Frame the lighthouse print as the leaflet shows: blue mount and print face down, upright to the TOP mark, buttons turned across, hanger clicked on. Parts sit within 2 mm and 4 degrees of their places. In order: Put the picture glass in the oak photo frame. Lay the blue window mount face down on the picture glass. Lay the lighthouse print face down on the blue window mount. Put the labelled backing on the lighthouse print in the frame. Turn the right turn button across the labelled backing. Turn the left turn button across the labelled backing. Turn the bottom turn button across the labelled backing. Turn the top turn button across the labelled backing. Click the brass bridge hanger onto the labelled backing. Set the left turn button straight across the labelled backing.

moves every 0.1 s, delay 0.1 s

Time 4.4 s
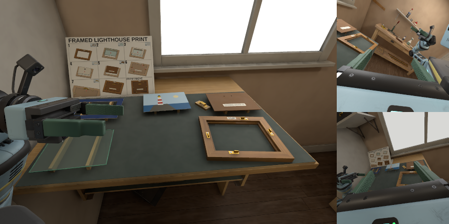C535 R560512284469510595595508530110e626563213 L476542306600507503505462408110e396608284 E526535

hold
R500498500 L500498500
R500492499e498495503 L500492500e492489498
R499485499e496489503 L500485499e487480495
R499479499501500500500e496483501 L499480499501500500500e487474494
R500475499e496479502 L499475500e488471498
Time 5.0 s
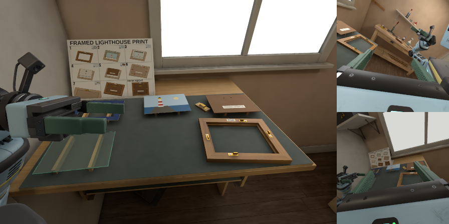C536 R561511285469510595595507530110e625564215 L477541307600506503505462408110e393606285 E526535

R500472499e496476503 L500472500e489469501
R499473499500500499500e497476501 L500473499e491470500
R499476499e497478498 L500477499e494474496
R500478499e497480495 L500478499501500499500e496477494
R500479499501500500500e497481494 L500479500e497477494
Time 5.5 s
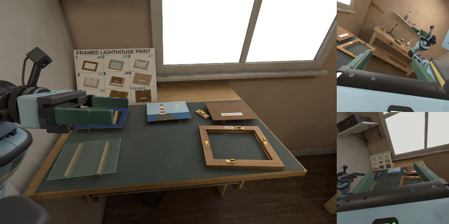C535 R563510289469509595595506530110e626566220 L479540312600506503505463407110e391605289 E526535

R500479500e496481494 L500479500e496476495
R500478500e496480495 L499478500e496475495
R500480499e495481493 L499480499e496476494
R500481499e495482492 L500481499e496477493
R500482500e494482491 L500482500e496476492
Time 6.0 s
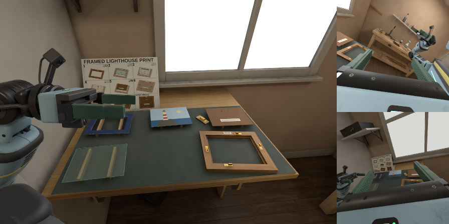C535 R566512295469509595595506530110e626568223 L482542318600505503504463407110e392604292 E526535

R500483501e493483490 L500483501e495475491
R501488503499500501500e492487487 L501488502499500501500e495477489
R502495504498500501500e492493488 L501495503e494482489
R502502504 L501501502498500501500e494490492
R501505503 Le496497498
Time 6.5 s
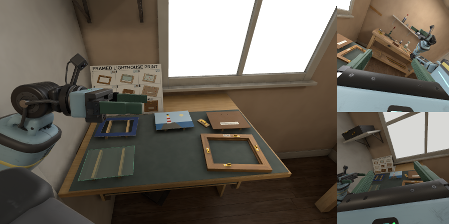C535 R571518305469510595595507530110e627573226 L487548328600507502505462408110e394605296 E526535

L500500500
hold
hold
R500498499
B502497502
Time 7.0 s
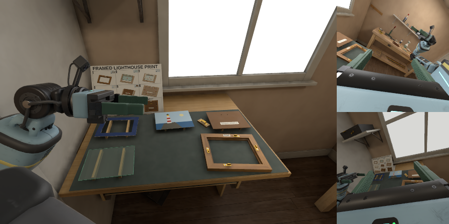C535 R571518305469510595595507530110e627573226 L486548327600507503505461408110e393604295 E526535

B506493504
B511487507
B515482510
B519478513
B522475516
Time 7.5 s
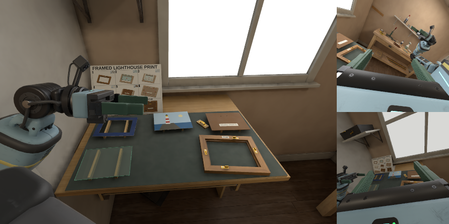C535 R571518305469510595595507530110e627573226 L486548327600507503505461408110e393604295 E526535

B524472518
B527469519
B529466520
B531465521
R501500500 B531464522
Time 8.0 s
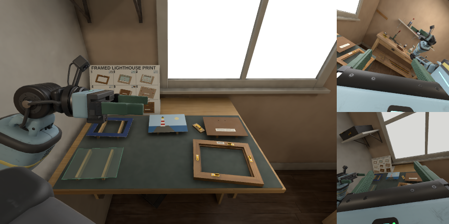C535 R571518305469510595595507530110e624573224 L486548327600507503505461408110e391604296 E526535

B531464522
B531464522
B531465521
B529467520
B526470518
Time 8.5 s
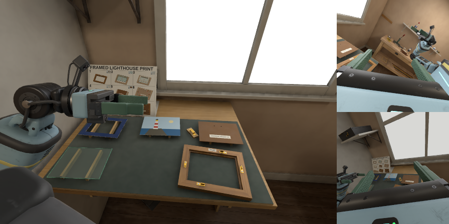C536 R571518305469510595595508530110e624573224 L486548327600507503505461408110e391604295 E526535

B524472517
B521476515
B517480512
B513484509
B510489507
